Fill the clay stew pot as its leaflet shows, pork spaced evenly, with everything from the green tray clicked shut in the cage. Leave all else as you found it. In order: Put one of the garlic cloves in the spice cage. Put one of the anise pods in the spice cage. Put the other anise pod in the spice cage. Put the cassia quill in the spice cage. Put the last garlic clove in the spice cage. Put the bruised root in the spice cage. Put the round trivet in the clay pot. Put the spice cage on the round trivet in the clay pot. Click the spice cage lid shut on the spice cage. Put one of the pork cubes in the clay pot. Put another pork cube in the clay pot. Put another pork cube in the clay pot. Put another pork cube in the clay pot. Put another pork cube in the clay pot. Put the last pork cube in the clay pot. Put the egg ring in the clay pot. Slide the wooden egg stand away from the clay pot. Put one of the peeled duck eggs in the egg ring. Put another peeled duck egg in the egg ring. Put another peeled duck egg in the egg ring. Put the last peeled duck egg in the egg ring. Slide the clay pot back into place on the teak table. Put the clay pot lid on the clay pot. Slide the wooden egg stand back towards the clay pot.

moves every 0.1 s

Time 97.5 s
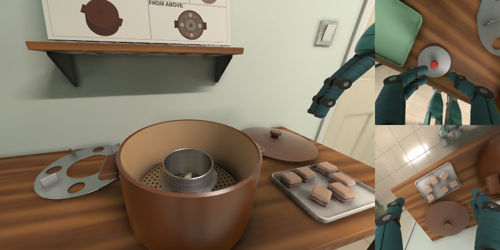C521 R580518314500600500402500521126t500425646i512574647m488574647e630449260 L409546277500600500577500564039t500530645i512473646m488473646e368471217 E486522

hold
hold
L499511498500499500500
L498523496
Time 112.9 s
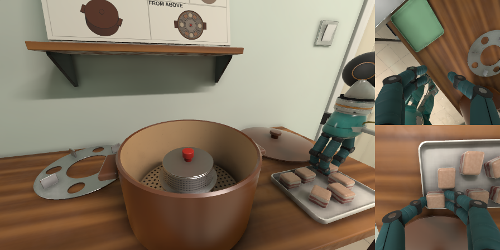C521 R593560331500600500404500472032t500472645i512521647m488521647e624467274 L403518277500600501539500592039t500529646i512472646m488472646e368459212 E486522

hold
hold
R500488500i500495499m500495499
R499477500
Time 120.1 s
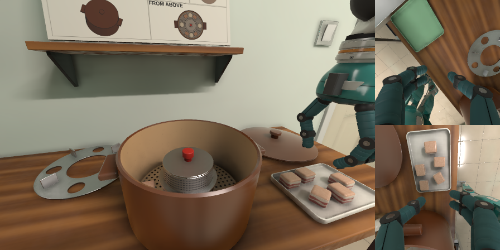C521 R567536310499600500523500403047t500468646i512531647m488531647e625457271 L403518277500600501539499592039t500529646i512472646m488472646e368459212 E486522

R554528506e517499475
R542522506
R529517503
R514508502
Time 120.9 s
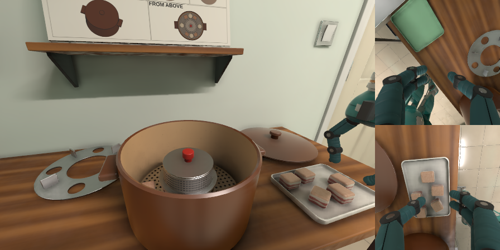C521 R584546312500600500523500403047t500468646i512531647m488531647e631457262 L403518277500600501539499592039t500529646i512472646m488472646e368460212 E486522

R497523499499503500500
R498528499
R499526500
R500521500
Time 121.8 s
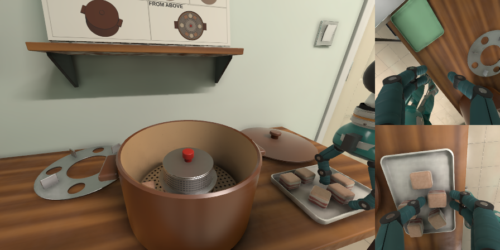C521 R583561312500600499520499402047t500468646i512531647m488531647e629464267 L403518277500600501539499592039t500529646i512472646m488472646e368460212 E486522

hold
Rt500505500i500495500m500495500
Rt500505500i500495500m500494500
Rt500505500i500495500m500495500
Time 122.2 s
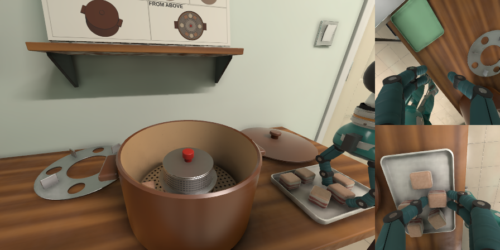C521 R583561312500600499520499402035t500474646i512526647m488526647e629464267 L403518277500600501539500592039t500529646i512472646m488472646e368460212 E486522

Rt500503500i500495500m500494500
Rt500503499i500498499m500498499
Rt500506498i500496499m500496499
Rt500508497i500496498m500496498
Ri500494498m500494498
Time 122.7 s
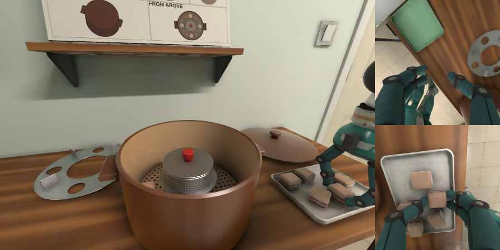C521 R583560312500600499520499402032t500475645i512524647m488524647e629464267 L403518277500600501539500592039t500529646i512472646m488472646e368460212 E486522

hold
hold
R500488500i500495499
R500478500
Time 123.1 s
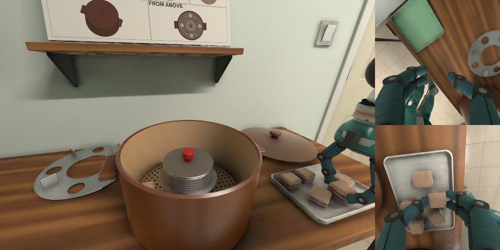C521 R583557312500600500520500402031t500476645i512524646m488524646e629463267 L403518277500600500539500592039t500529646i512472646m488472646e368460212 E486522

R498475501
R493478502
R478473506500502500500
R463465510500506500500
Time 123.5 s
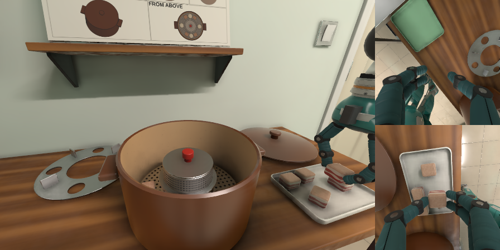C521 R576546314500600500518500402031t500476645i512524646m488524646e629460266 L403518277500600501539500592039t500529646i512472646m488472646e368460212 E486522

R453460512500511500500e481495525
R449460513500514499500e475495530
R447463513500517499500e469497533
R444464514500519500500e465495533
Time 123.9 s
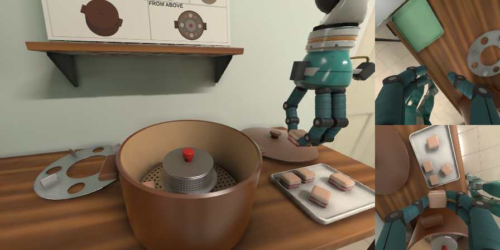C521 R554529319500600500496500400031t500476645i512524646m488524646e618458278 L403518277500600501539499592039t500529646i512472646m488472646e368459212 E486522

R441472512499521501500
R438478512500522500500
R436486512500522500500
R434494511500522500500
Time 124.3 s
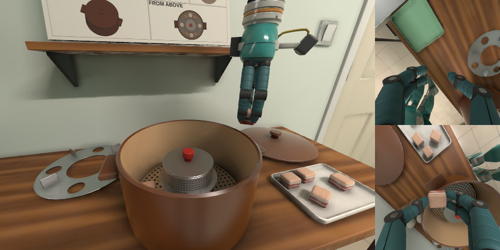C521 R527520325500600499464499407031t500476645i512524646m488524646e598457293 L404518277500600501539500592039t500529646i512472646m488472646e368459212 E486522

R434503510500521500500e440504524
R435511510501520500500e440506519
R437519509501519501500e440511514
R441525508500518501500
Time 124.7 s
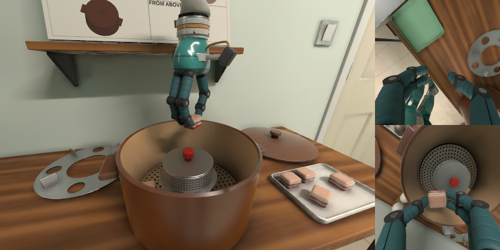C521 R500526329500600499438499421031t500476645i512524646m488524646e572461302 L404518277500600500539500592039t500529646i512472646m488472646e368459212 E486522

R450528507501515501500
R462533505501511500500
R478538503501507500500
R491542502
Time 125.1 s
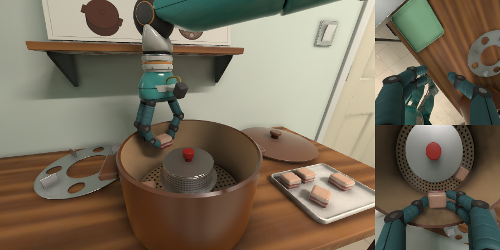C521 R486541331500600500427500431031t500476645i512524646m488524646e554470303 L404518277500600501539500592039t500529646i512472646m488472646e368459212 E486522

R499542501
R501538500e497518499
R501530500
R500521500
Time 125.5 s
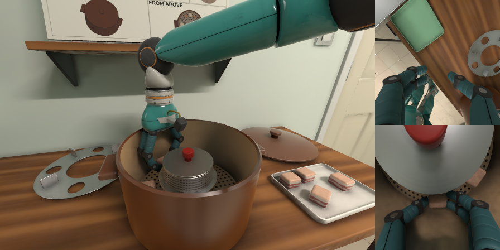C521 R485555331500600500427500431031t500476645i512524646m488524646e552478303 L403518277500600501539500592039t500529646i512472646m488472646e368459212 E486522

R500510500
hold
R500500500
hold
Rt500505499i500496499m500496499
Rt500502500i500499500m500499500
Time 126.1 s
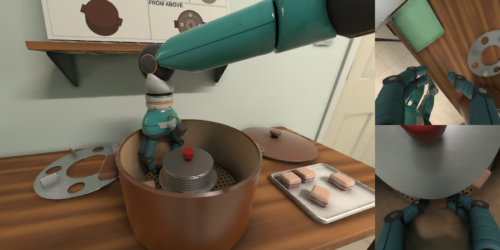C521 R485557331500600500427500431031t500476645i512524646m488524646e551480302 L403518277500600501539499592039t500529646i512472646m488472646e368459212 E486522

Rt500499500i500501500m500501500
Rt500498500i500502500m500502500
Rt500497500i500503500m500503500
Rt500496500i500504500m500504500
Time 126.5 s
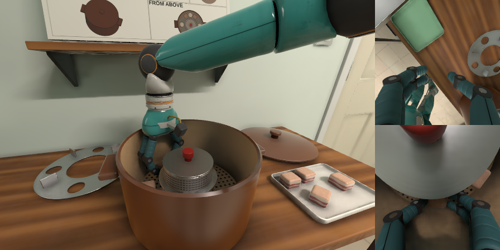C521 R485557331500600500427500431036t500473646i512526647m488526647e551480302 L403518277500600501539500592039t500529646i512472646m488472646e368459212 E486522

Rt500497500
Rm500503500
R500498500
R500486500m500502500
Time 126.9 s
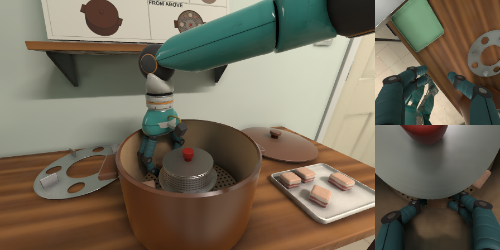C521 R485557331500600500428500431042t500470646i512529647m488529647e551479302 L403518277500600501539500592039t500529646i512472646m488472646e368459212 E486522

R500471500
R500463501
R501463500499501500500t500498500i500502500m500503500
R505470500499503500500
